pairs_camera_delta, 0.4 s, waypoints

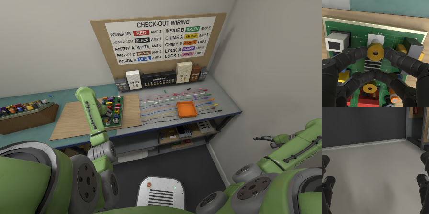R 565 237 564, 0 62 79, -12 -78 61, 126, tips 18 -74 147, 18 74 147, -18 74 147, -18 -74 147. L -386 78 753, -2 55 84, -97 20 -16, 17, tips 18 17 146, 18 -17 146, -18 -5 141, -18 5 141. Base. Camera 716, 0 -62 -79

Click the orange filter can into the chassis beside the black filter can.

R: position x=+1 y=+0 z=+0 rotation rx=+0.1 ry=-0.6 rz=-0.2 middle middle_x=+0 middle_y=+0 middle_z=+0 | L: position x=+3 y=-1 z=-1 rotation rx=-0.1 ry=+4.7 rz=+6.0 grip=-15 thumb thumb_x=+0 thumb_y=-23 thumb_z=-10 index index_x=+0 index_y=+31 index_z=-15 middle middle_x=+0 middle_y=+18 middle_z=-9 ring ring_x=+0 ring_y=-18 ring_z=-9 | base forward=+0 left=+0 turn_left=+0.0
